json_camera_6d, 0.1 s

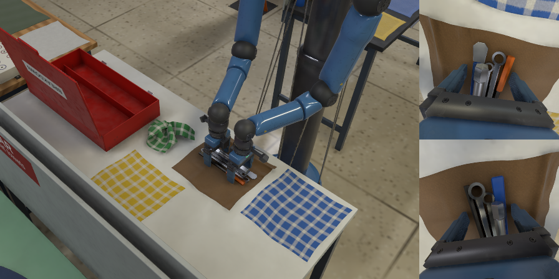R 27 63 1727, -2 70 72, 68 -52 52, 94. L 114 122 1675, -3 69 72, -67 52 -52, 94. Base. Camera 1305, 3 -69 -72
{"right": {"position": [0.027, 0.063, 1.727], "rotation": [-0.737, -0.497, 0.458, 0.676, -0.518, 0.525], "gripper": 0.094}, "left": {"position": [0.114, 0.122, 1.675], "rotation": [0.739, 0.502, -0.449, -0.673, 0.521, -0.525], "gripper": 0.094}, "base": [0.000, 0.000, 0.000]}

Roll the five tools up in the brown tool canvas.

{"right": {"position": [0.030, 0.061, 1.730], "rotation": [-0.737, -0.497, 0.458, 0.675, -0.518, 0.525], "gripper": 0.088}, "left": {"position": [0.116, 0.119, 1.677], "rotation": [0.739, 0.502, -0.449, -0.673, 0.520, -0.525], "gripper": 0.089}, "base": [0.000, 0.000, 0.000]}
